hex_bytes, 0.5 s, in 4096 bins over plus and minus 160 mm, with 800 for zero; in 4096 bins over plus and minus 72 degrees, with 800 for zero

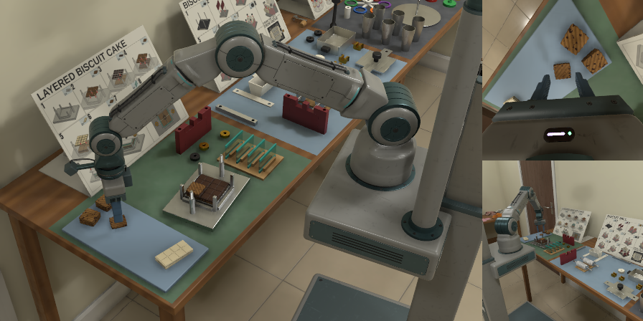R -290 1126 1157, 0 100 0, -28 0 96, 50. Base. Camera 1982, 1 64 77, 100 -1 0

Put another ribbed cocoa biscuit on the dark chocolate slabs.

8037F895C8078007D68B4800800800
